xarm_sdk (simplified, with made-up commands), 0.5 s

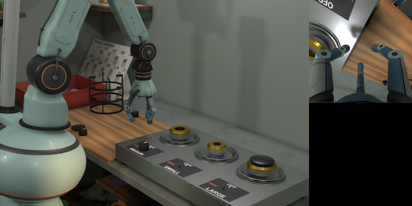R 316 -51 136, -1 -1 -100, 1 100 -1, 59, tips 0 -38 146, 33 19 147, -33 19 147. Base. Camera -638 -1339 673, 59 75 -29, 79 -61 1
arm.set_servo_cartesian([315.8, -51.2, 135.9, -179.5, -0.4, 179.6])
arm.set_gripper_position(356)
arm.move_thumb(0.0, -37.9, 146.5)
arm.move_index(32.6, 18.8, 146.9)
arm.move_middle(-32.6, 18.9, 146.9)
base.move(0.0, 0.0, 0.0)

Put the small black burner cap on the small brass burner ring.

arm.set_servo_cartesian([292.2, 99.2, 121.4, -180.2, -0.5, 179.6])
arm.set_gripper_position(359)
arm.move_thumb(0.0, -38.2, 146.5)
arm.move_index(33.0, 18.9, 147.0)
arm.move_middle(-32.9, 19.0, 147.0)
